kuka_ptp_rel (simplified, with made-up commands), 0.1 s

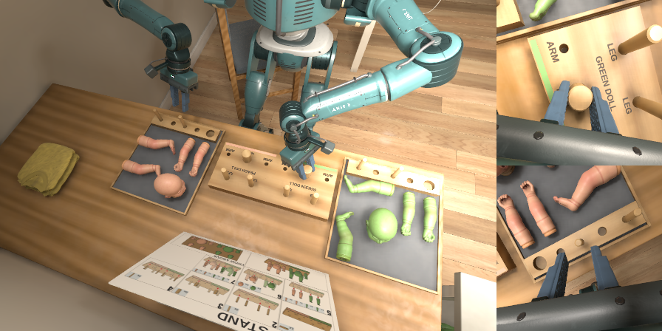R joints 97 64 -100 132 -112 84 -93, 408 -253 120, 36 -11 -93, -29 -96 0, 32. L joints 98 30 -115 99 77 -83 131, 493 184 51, 18 32 -93, 87 -49 0, 27. Torso joints 325. Base. Camera 832 176 755, -39 -21 -90, -32 95 -8

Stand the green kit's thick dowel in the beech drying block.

L: GRIP(48.0)
